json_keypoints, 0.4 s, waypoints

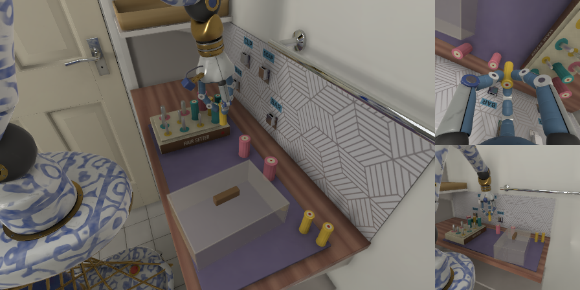R 484 192 173, 14 1 -99, -25 97 -3, 15, tips 0 -15 146, 13 7 146, -14 8 145. Base. Camera 430 -358 523, 5 75 -66, 99 -10 -3
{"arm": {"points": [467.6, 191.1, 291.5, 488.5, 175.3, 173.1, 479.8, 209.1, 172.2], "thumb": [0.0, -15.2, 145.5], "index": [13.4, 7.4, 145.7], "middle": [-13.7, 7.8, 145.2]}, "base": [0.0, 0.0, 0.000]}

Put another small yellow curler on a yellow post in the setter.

{"arm": {"points": [418.4, 262.4, 289.4, 435.0, 256.3, 170.2, 427.4, 275.0, 169.9], "thumb": [0.0, -5.3, 140.6], "index": [-0.6, -0.3, 137.7], "middle": [-0.5, -0.1, 138.0]}, "base": [0.0, 0.1, 0.000]}
